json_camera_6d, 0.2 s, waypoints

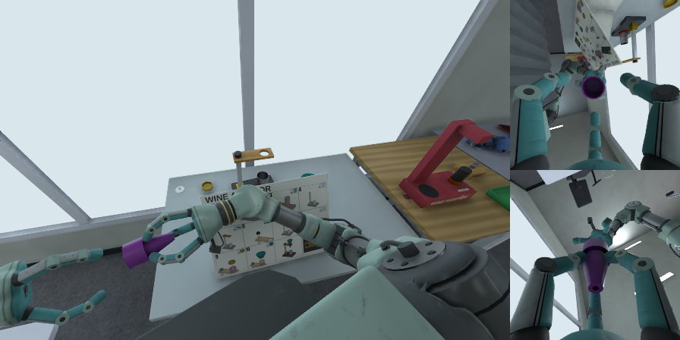R -216 159 423, -87 33 -36, 30 -20 -93, 31, tips 0 -23 146, 21 13 146, -19 11 146. L -312 192 384, 78 -7 62, -62 -23 75, 85, tips 0 50 146, 44 -25 147, -43 -25 147. Base. Head -29 44. Camera 689, 0 -72 -69
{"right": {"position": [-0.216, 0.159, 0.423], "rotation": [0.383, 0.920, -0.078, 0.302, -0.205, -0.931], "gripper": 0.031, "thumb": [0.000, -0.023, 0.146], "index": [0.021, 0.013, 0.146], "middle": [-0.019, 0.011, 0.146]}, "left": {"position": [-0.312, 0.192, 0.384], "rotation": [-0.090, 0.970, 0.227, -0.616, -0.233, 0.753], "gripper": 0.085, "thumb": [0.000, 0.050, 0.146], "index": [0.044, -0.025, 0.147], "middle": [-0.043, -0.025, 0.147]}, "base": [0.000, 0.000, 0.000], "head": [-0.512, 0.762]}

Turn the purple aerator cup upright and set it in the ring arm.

{"right": {"position": [-0.217, 0.159, 0.423], "rotation": [0.384, 0.920, -0.078, 0.302, -0.204, -0.931], "gripper": 0.016, "thumb": [0.000, -0.008, 0.140], "index": [0.004, 0.002, 0.137], "middle": [0.000, 0.001, 0.136]}, "left": {"position": [-0.297, 0.187, 0.389], "rotation": [-0.092, 0.968, 0.232, -0.613, -0.238, 0.753], "gripper": 0.085, "thumb": [0.000, 0.050, 0.146], "index": [0.044, -0.025, 0.147], "middle": [-0.043, -0.026, 0.147]}, "base": [0.000, 0.000, 0.000], "head": [-0.509, 0.762]}
